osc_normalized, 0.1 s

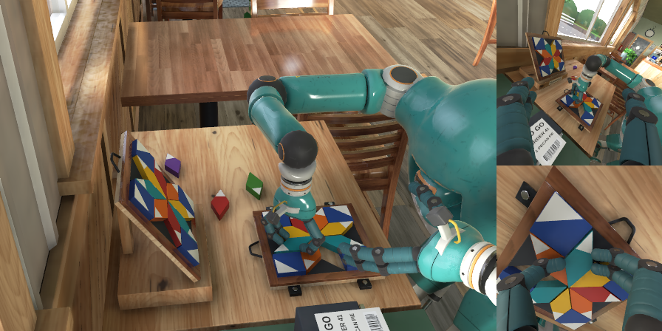R 484 -22 28, 0 1 -100, 50 -87 -1, 33, tips 0 -27 130, 12 24 131, -12 24 131. L 490 251 298, 20 -96 -21, -90 -26 35, 126, tips 0 75 145, 12 -74 147, -12 -74 147. Base. Camera 919 747 801, -33 -77 -55, -92 39 1

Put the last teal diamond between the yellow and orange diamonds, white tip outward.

[0.000, 0.000, 0.015, 0.000, 0.000, 0.000, 0.41, 0.000, -0.013, 0.000, 0.000, 0.013, 0.000, 0.000, 0.013, 0.000, 0.000, 0.000, 0.000, 0.000, 0.000, 0.000, -1.00, 0.000, 0.000, 0.000, 0.000, 0.000, 0.000, 0.000, 0.000, 0.000, 0.000, 0.000, 0.000]
